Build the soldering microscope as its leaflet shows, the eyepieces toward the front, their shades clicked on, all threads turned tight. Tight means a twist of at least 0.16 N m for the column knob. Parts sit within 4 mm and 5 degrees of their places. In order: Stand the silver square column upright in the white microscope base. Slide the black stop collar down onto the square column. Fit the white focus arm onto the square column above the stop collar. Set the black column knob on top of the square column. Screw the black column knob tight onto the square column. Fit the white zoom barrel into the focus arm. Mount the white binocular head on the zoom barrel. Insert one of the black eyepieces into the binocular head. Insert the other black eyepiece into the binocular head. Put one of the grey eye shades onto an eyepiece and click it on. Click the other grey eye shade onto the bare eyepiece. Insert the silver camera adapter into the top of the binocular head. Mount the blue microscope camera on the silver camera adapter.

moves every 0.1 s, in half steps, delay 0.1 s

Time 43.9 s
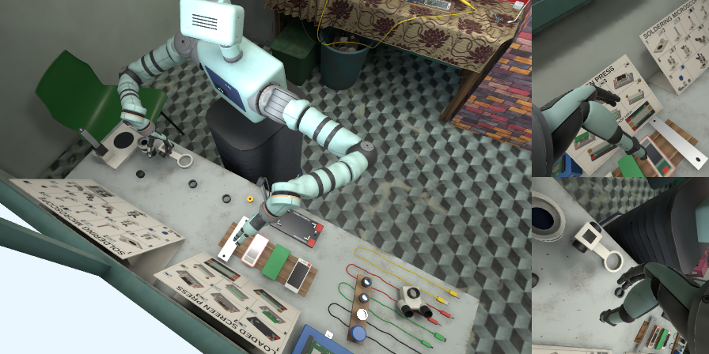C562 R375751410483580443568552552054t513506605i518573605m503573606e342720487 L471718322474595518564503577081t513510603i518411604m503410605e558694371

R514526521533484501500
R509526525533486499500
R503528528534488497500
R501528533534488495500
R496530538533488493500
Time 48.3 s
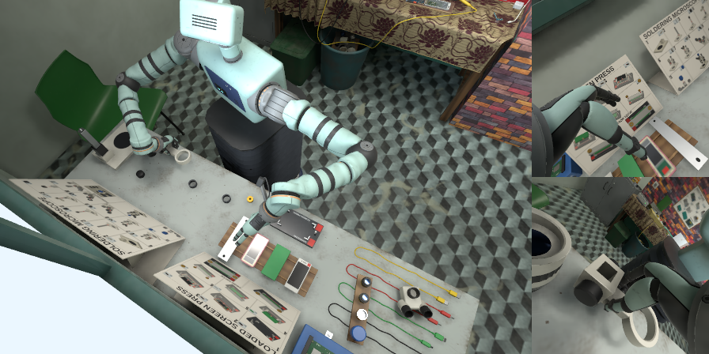C562 R378770429498600498554503584024t514521607i518558608m504558608e343715475 L471718322474595518564503577081t513510603i518411604m503410605e558694371

R583440503492532508500
R588450505491532505500e506498484
R586458506494530502500
R577464502498526499500
R562470494499522498500
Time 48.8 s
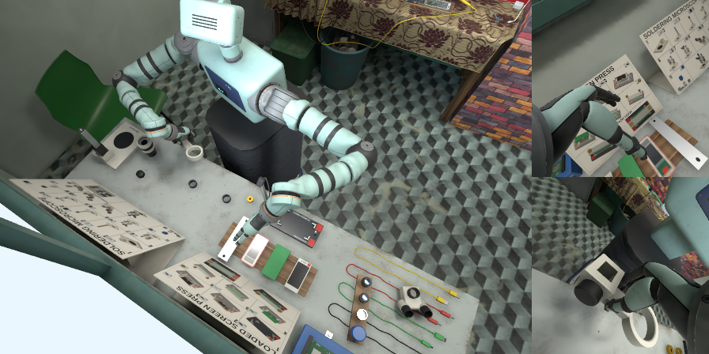C562 R397757428490599492573513567024t514522607i518558608m504558608e343711471 L471718322474595518564503577081t513510603i518411604m503410605e558694371

R546476486499518498500
R531482484499512498500
R516488491499506498500
hold
R501496502
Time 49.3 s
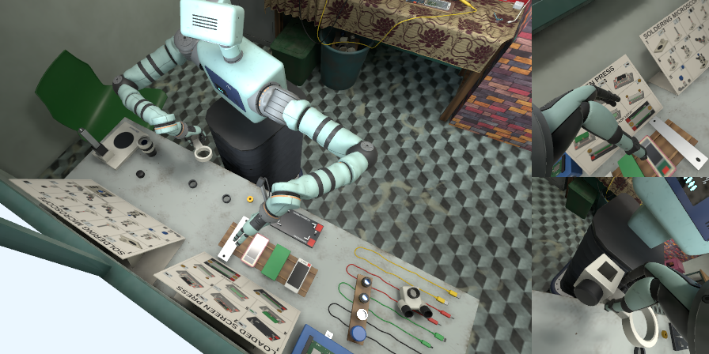C562 R410751425489599493584513553024t514522607i518558608m504558608e346710464 L471718322474595518564503577081t513510603i518411604m503410605e558694371

hold
B500501500
B497509500
B492523500
R508494500 B488535500
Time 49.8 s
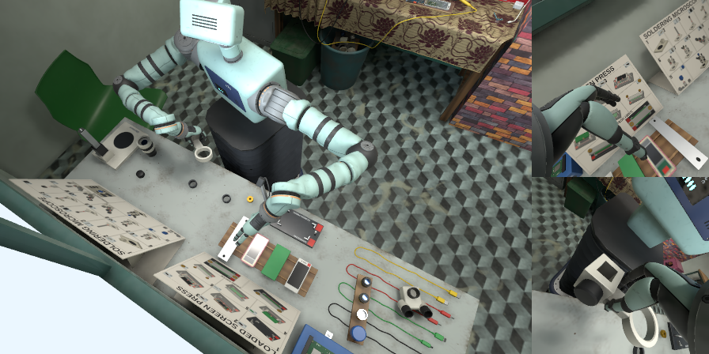C562 R411751424490599492584512553024t514522607i518558608m504558608e348710463 L472717321475595518564503577081t513510603i518411604m503410605e560694370

B486541500
B486539501
B490529501
B495514500
hold
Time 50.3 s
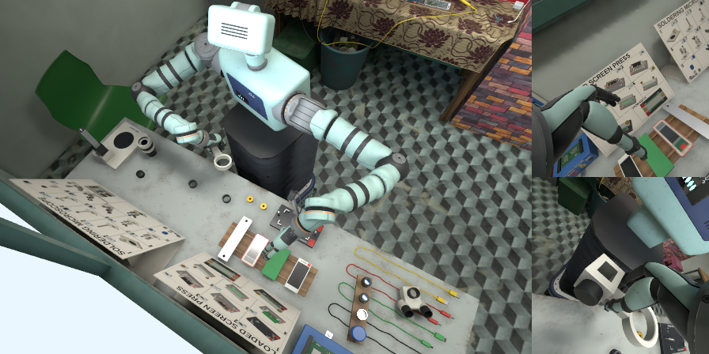C562 R432751414489599493583513554024t514522607i518558608m504558608e366710454 L494719311473594519563503577081t513510603i518411604m503410605e578694361

R486498510499500498500
hold
hold
hold
hold
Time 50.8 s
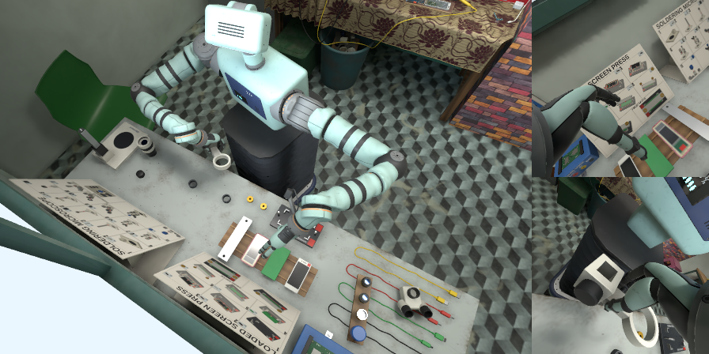C562 R430751415490599492584512554024t514522607i518558608m504558608e367710454 L491718312474595518564503577081t513510603i518411604m503410605e579694361

hold
hold
R499500504e499496496 L499500504
R502514501e493494489 L502516501e497524497
R502530499502500499500e486504485 L502536499502500499500e494544493
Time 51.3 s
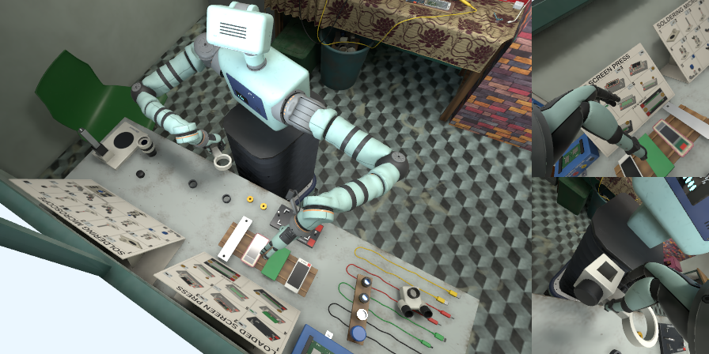C562 R431752415490599492584512554024t514522607i518558608m504558608e367710454 L492718312474595518564503577081t513510603i518411604m503410605e579694361

R500540500e483516484 L498544499e492554494
R499540502e483520484 L496542501e495554497
R499532504e485520483 L500532506e498552499
R501516504498500501500e487512483 L504516507498500501500e498542501
Re493498489 L504498507
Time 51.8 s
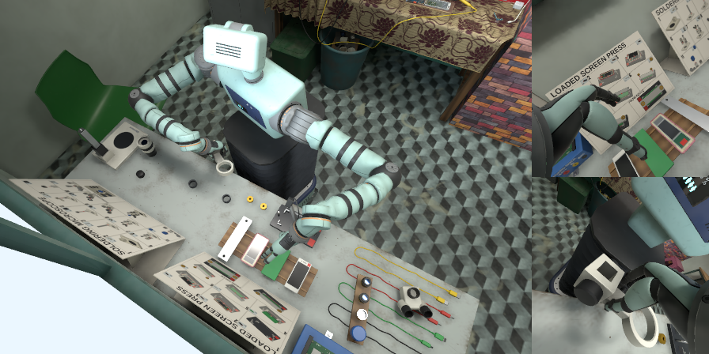C562 R431763414490599493584512554024t514522607i518558608m504558608e363714450 L492730311475595519564502577081t513510603i518411604m503410605e578708361

hold
R502494506
hold
hold
R495488497500506500500
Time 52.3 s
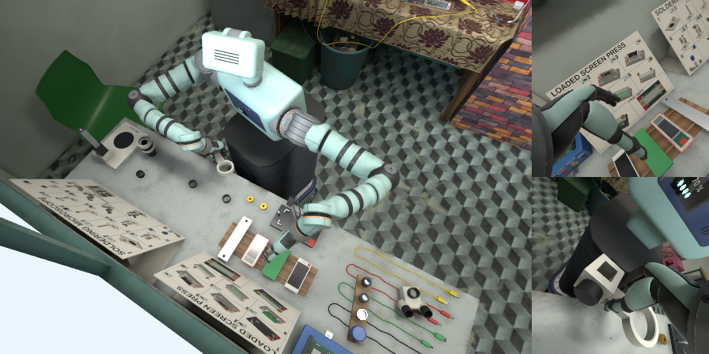C562 R431763415490599492584512554024t514522607i518558608m504558608e362714449 L492730312474595518564503577081t513510603i518411604m503410605e578710361

R488480495499514498500
R480480493497524497500
R472484489497530497500 L501496504
R465486486499534496500
R460486484499536496500
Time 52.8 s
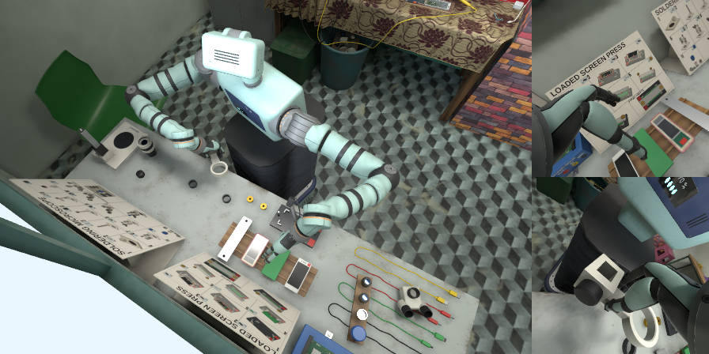C562 R428761413491599492590511541024t514522607i518558608m504558608e359712454 L492730312474595518564502577081t513510603i518411604m503410605e578710361

R459488484497536497500
R459490486497536495500
R457488487497536495500
R455488487499536496500
R455488487499536496500
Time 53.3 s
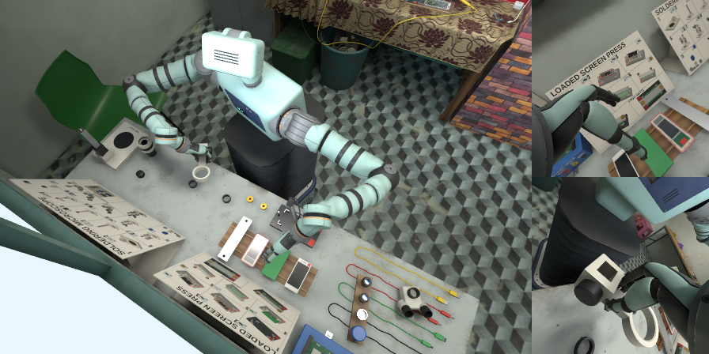C562 R415758407493600493600507504024t514522607i518558608m504558608e354711466 L492730312474595518564502577081t513510603i518411604m503410605e578710361

R456490489499536496500
R454488490499536496500
R454486490497536497500
R455486493499536496500
R455488493499536496500
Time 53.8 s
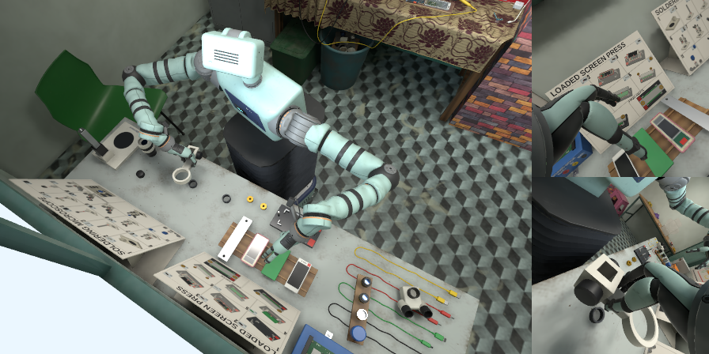C562 R402756403495600494595503469024t514522607i518558608m504558608e353710477 L492730312474595518564502577081t513510603i518411604m503410605e578710361

R455486493499536496500
R455484495499536496500
R455484495499536498500
R454484498499536498500
R454482498499536496500
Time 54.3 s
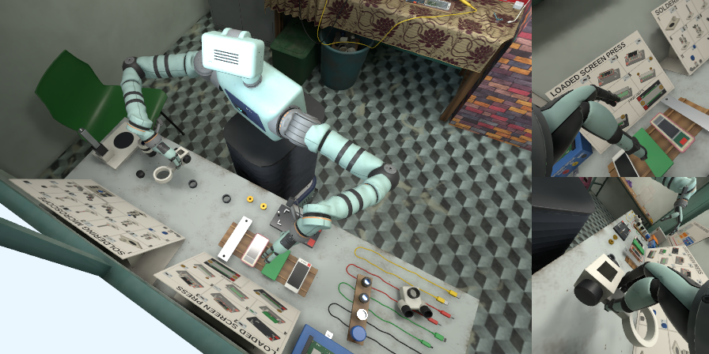C562 R389753401497600495579499438024t514522607i518558608m504558608e352707486 L492730312474595518564502577081t513510603i518411604m503410605e578711361

R454482500499536496500
R454482500499536496500
R456482499499536498500
R457480501501536498500
R455480504501536496500
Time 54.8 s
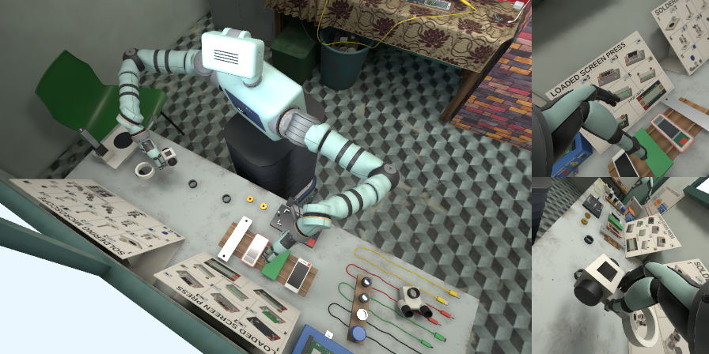C562 R376749400499600495552497415024t514522607i518558608m504558608e353703493 L492730312474595518564502577081t513510603i518411604m503410605e578710361

R456480506499536496500
R456478506499536498500e504478515
R458478505499536498500e504478515
R458478507499536498500e505482509
R456478507501536498500
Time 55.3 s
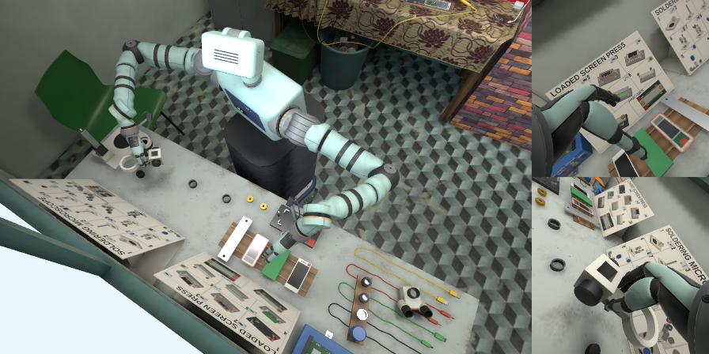C562 R364745401500600496520496402024t514522607i518558608m504558608e354698498 L492730312474595518564502577081t513510603i518411604m503410605e578710361

R459478509499536498500
R459478511499538498500
R461476510499534498500
R477484506500520500500
hold
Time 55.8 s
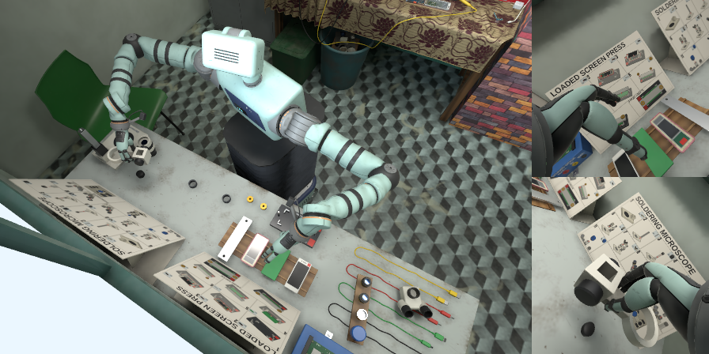C562 R352740403501600496485496401024t514522607i518558608m504558608e355693502 L492730312474595518564502577081t513510603i518411604m503410605e578710361

hold
R503494503500500500500
hold
R499494502500502500500
R483486507499516498500
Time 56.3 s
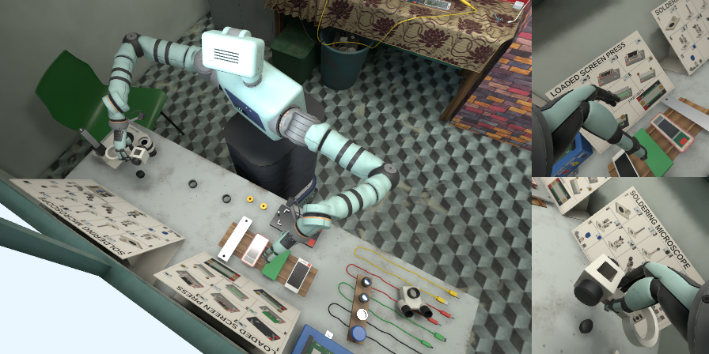C562 R351739403501600496482496402024t514522607i518558608m504558608e355693502 L492730312474595518564502577081t513510603i518411604m503410605e578710361

R468478511499530498500
R460476513499536498500
R460476515499536498500
R463474516499536498500
R461474517499536498500
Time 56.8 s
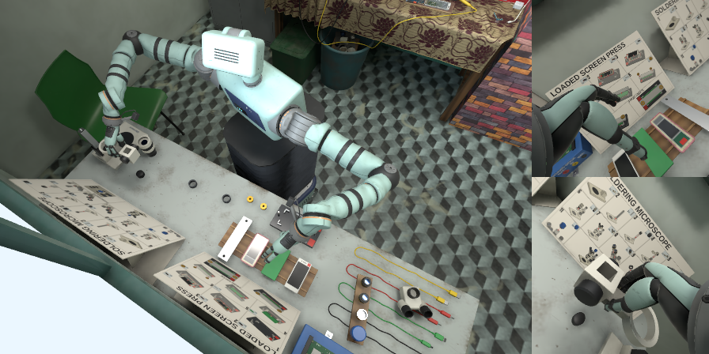C562 R343735406502600495457496410024t514522607i518558608m504558608e356691503 L492730312474595518564502577081t513510603i518411604m503410605e578710361

R463476516499536498500
R465476518499536498500
R464474520500536500500
R464474520500538500500
R466474521499538498500
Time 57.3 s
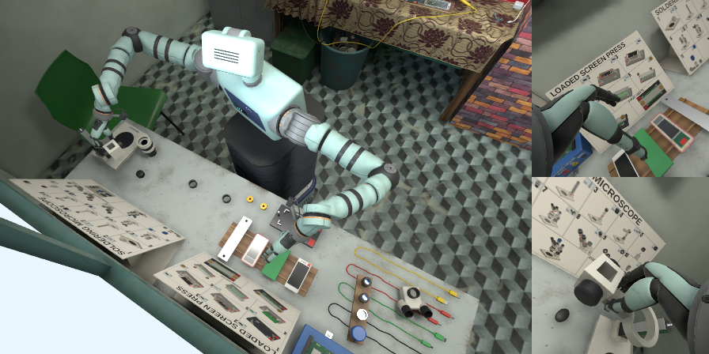C562 R333730409502600495431497428024t513522607i518558608m504558608e357688503 L492730312474595518564502577081t513510603i518411604m503410605e578710361

R468474521499536498500
R468476521500536500500
R467476523500536500500
R469476525500536500500
R471476524500536500500
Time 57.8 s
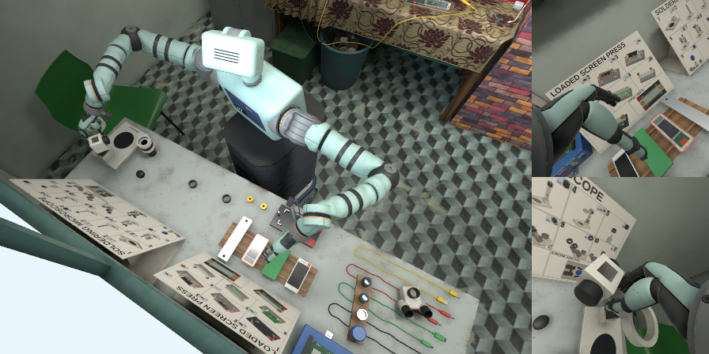C562 R322724416501600494408499460024t513522607i518558608m504558608e357685502 L492730312474595518564502577081t513510603i518411604m503410605e578710361

R471478524500536500500
R472478526498536501500
R472478528498536501500
R475478530500536500500
R477480529500536500500
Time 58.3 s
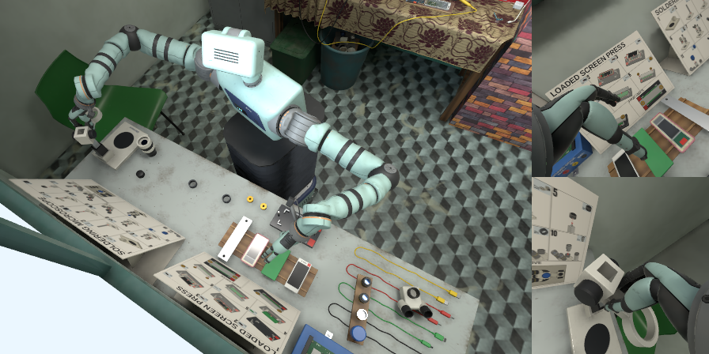C562 R314720422499600493400499491024t513522607i518558608m504558608e357683500 L492730312474595518564502577081t513510603i518411604m503410605e578710361

R477484529498536501500
R477486529498536501500
R479486530498538501500
R482490532498538501500e503486487
R484496531498534501500
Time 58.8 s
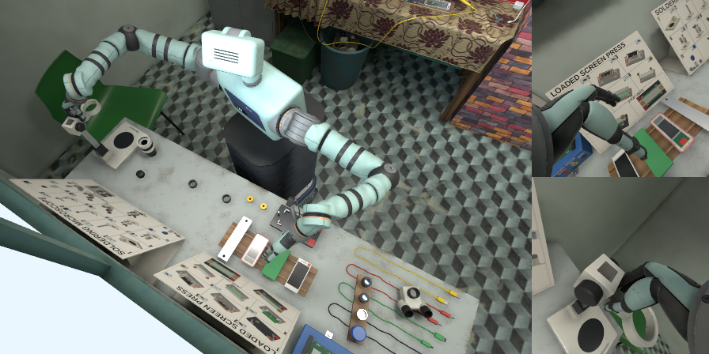C562 R306716430497600492405500530024t513522607i518558608m504558608e357681497 L492730312474595518564502577081t513510603i518411604m503410605e578710361

R489510528498528501500
R494522522500522500500
R497524513500512500500
R501518504
R502508501
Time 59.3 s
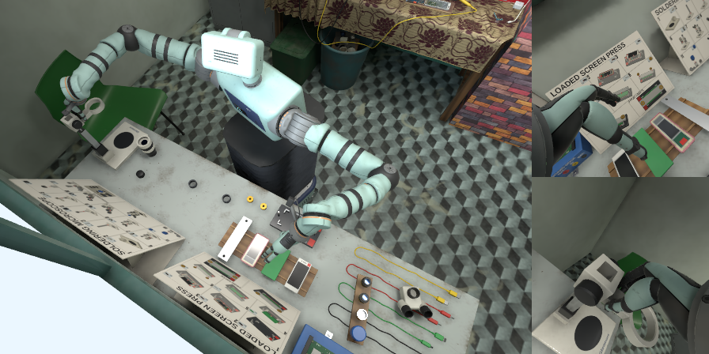C562 R303721436495600492414500552024t513522607i518558608m504558608e357681496 L492730312474595518564502577081t513510603i518411604m503410605e578711361

R502500501
hold
hold
hold
hold
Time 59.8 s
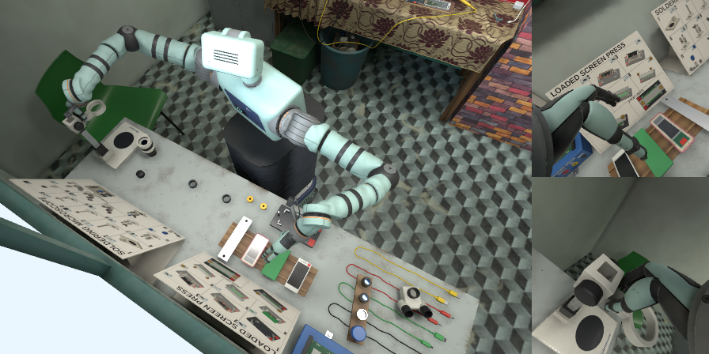C562 R303723436495600492414500552024t513522607i518558608m504558608e357681496 L492730312474595518564502577081t513510603i518411604m503410605e578711361

hold
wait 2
R504504501499502502500
R504512501
R503514503
R503512503
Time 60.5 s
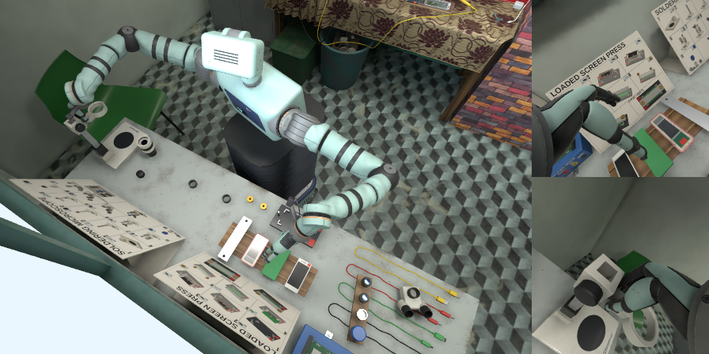C562 R303725436494600492415500552024t513522607i518558608m504558608e357682497 L492730312474595518564502577081t513510603i518411604m503410605e578711361

R502510501
R502508501
R502504501
R501500502
R501498502
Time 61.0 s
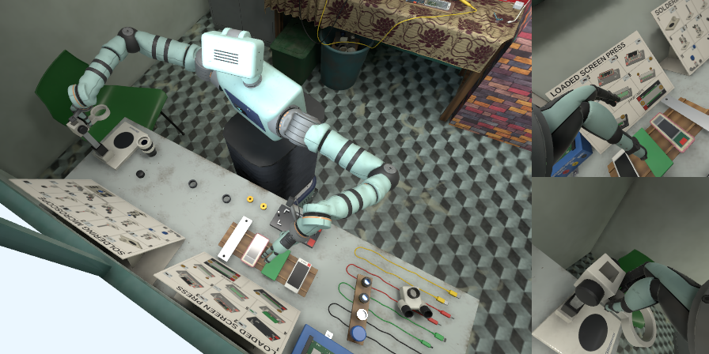C562 R303729436494600492415500552024t513522607i518558608m504558608e356683497 L492730312474595518564502577081t513510603i518411604m503410605e578711361

hold
hold
R502500501501500502500
R502506501
R502512501
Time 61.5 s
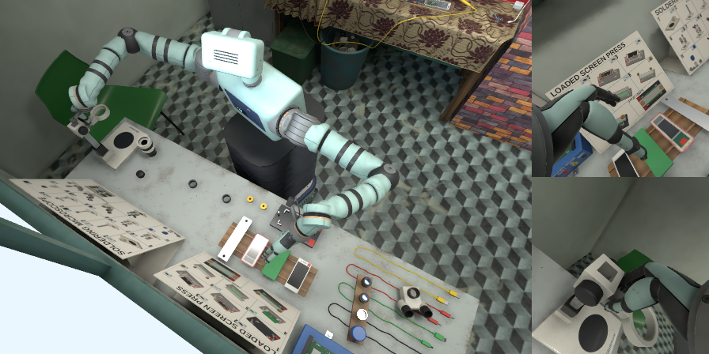C562 R303730436494600492415499552024t513522607i518558608m504558608e356684497 L492730312474595518564502577081t513510603i518411604m503410605e578711361

R502518501
R502524501
R502532501
R502544501
R501552502
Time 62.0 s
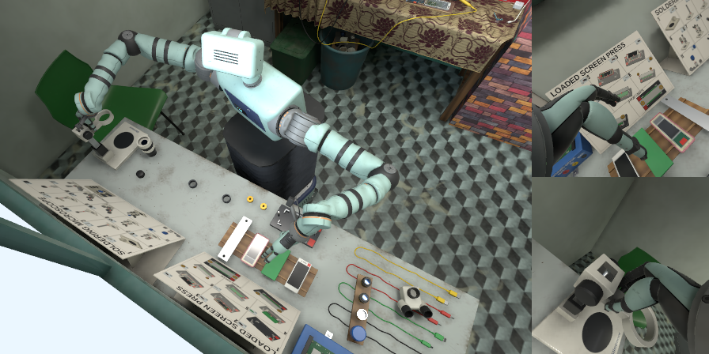C562 R303738436494600492415499552024t513522607i518558608m504558608e355686496 L492730312474595518564502577081t513510603i518411604m503410605e578711361

R501552504
R503550503
R503536503
R502522501
R502514501
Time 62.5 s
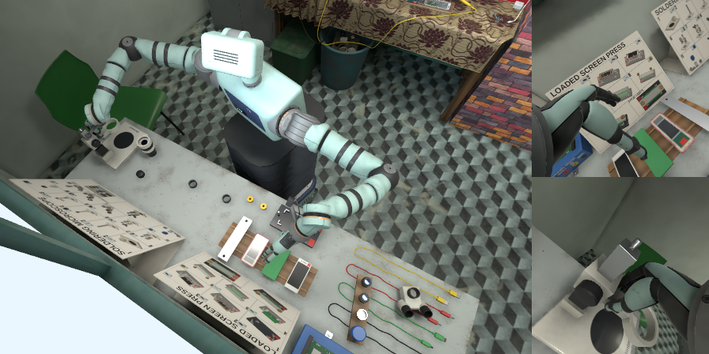C562 R303753436494600493415499552024t513522607i518558608m504558608e354692495 L492730312474595518564502577081t513510603i518411604m503410605e578711361

R501510502
hold
R502496501
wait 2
Rt498505499i500492499m500492498
Rt501500500i500499500m500499500
Rt500499500i500501500m500501500
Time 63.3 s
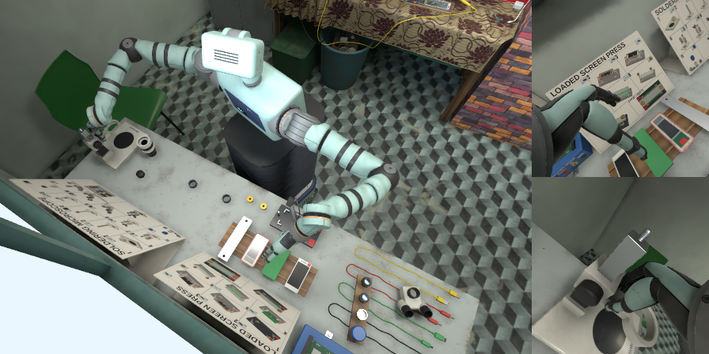C562 R303755436494600492415499552024t513521607i518558608m503558608e354693495 L492730312474595518564502577081t513510603i518411604m503410605e578711361

R502494501t500500499i500502500m500502500
R502492501t500499499i500503499m500503499
R501488502t500498499i500503499m500503499
R501476504t500494498i499504498m500505498
R503466505t499493498i500506498m500508498
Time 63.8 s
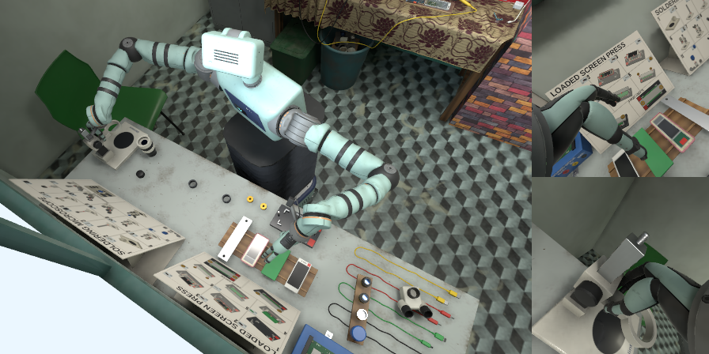C562 R303754436494599492415499552030t514518606i518561607m503561608e354692495 L492730312474595518564502577081t513510603i518411604m503410605e578711361

R505460505t499491498i500509498m500511498
R505456505t499491499i500509499m500511499
R514454505500498500500t500494500i500506500m500505499
R529460501500494500500i500502500m500500499
R556480493502484499500m500498500
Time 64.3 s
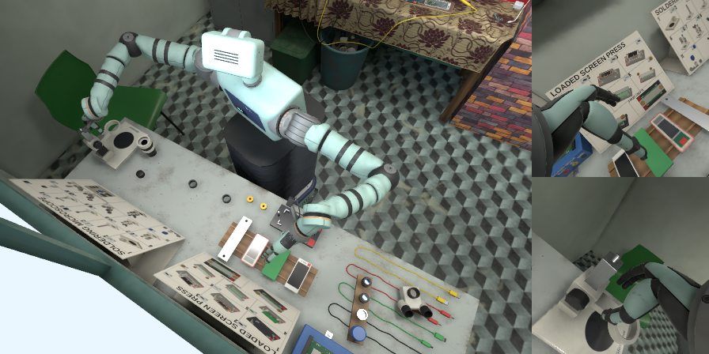C562 R305743437494599492415499552053t512508604i518572605m503574606e355688498 L492730312474595518564502577081t513510603i518411604m503410605e578711361

R579502487504476499500m500498500
R586520479506472498500
R582532472506468498500
R574538466505466497500t500501500
R566538462505466497500e492510477
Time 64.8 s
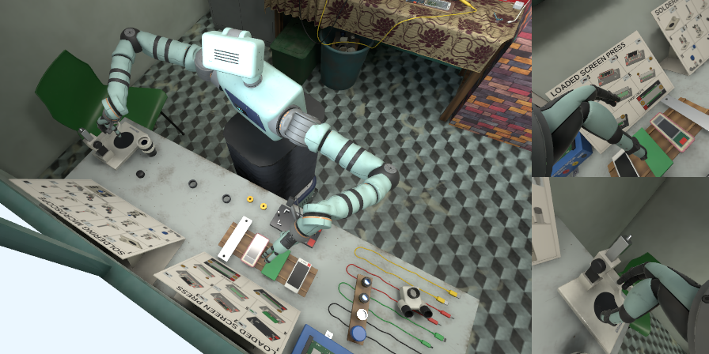C562 R325745432495600494405497531053t513506605i518572605m503572605e356687501 L492730312474595518564502577081t513510603i518411604m503410605e578710361

R557540456503468497500e491512467
R547542450503468497500
R535546445503466497500
R526550441503468497500
R515550446501474498500
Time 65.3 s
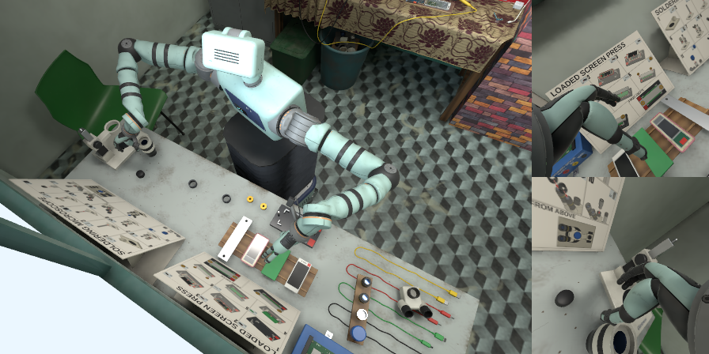C562 R339758418498600498400498499052t513507605i518572605m503572605e353692491 L492730312474595518564502577081t513510603i518411604m503410605e578710361

R506546453502480499500
R501542465500484500500
R498536478500490500500
R497526490
R497518497498498501500
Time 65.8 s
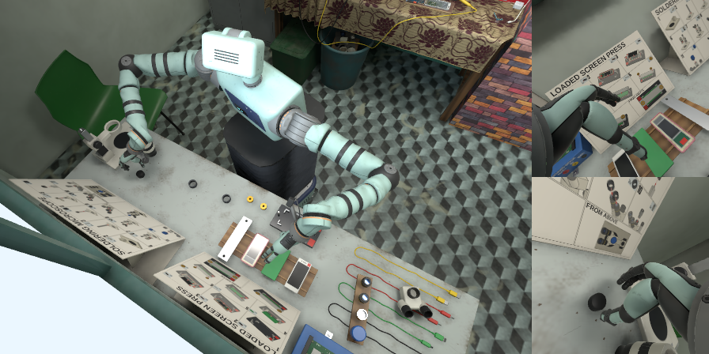C562 R341771406500600501402500481052t513507605i518572605m503572605e352702481 L492730312474595518564502577081t513510603i518411604m503410605e578710361

hold
R501502502
hold
hold
hold
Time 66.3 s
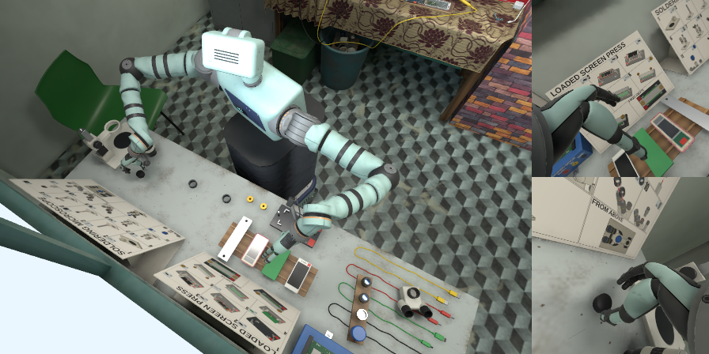C562 R341774405499600500402499480052t513507605i518572605m503572605e352704480 L492730312474595518564502577081t513510603i518411604m503410605e578710361

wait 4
R499508502
R499518504
R501524504
R501526502
R501526502
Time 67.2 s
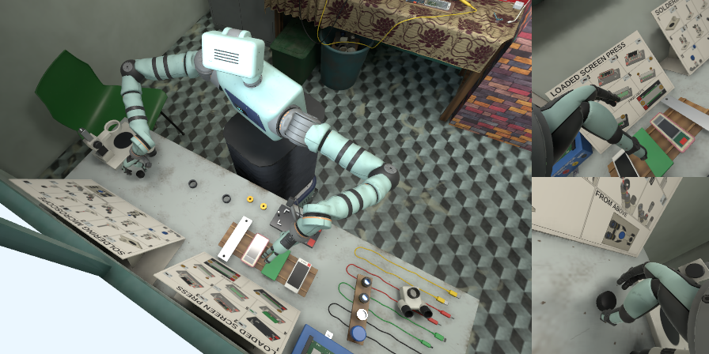C562 R340778406499600500402499480052t513507605i518572605m503572605e352706480 L492730312474595518564502577081t513510603i518411604m503410605e578710361

R501522502
R501514502
R501508502
hold
hold
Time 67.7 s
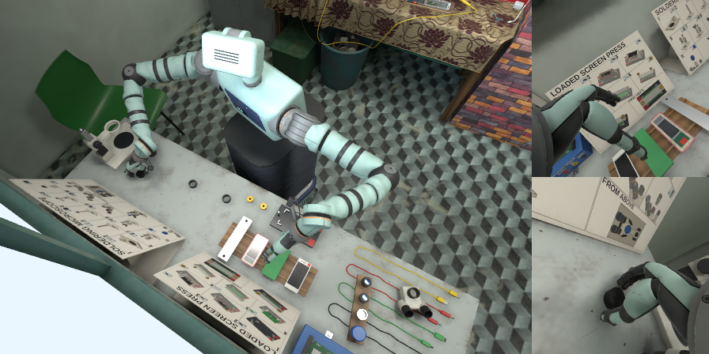C562 R340784406499600500402499480052t513507605i518572605m503572605e352709478 L492730312474595518564502577081t513510603i518411604m503410605e578710361

hold
Rt501513500i500487500m500487500
Rt502518500i500486500m500486500
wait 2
Rt501510499i500495500m500495500
Rt501515497i500493500m501493499
